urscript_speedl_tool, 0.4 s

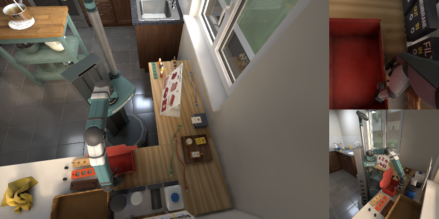R -297 1245 55, -50 73 46, 64 67 -37, 28, tips 16 17 107, 16 77 108, 6 44 74. Base. Camera 2037, 6 89 44, 100 -6 0

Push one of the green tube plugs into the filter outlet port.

speedl(in_tool([0.010, -0.007, 0.006, 0.00, 0.00, 0.00]), a=5)
rq_move(180)
set_thumb([0.000, 0.000, 0.000])
set_index([0.000, 0.000, 0.000])
set_middle([0.000, 0.000, 0.000])
set_base([0.000, 0.000, 0.000])
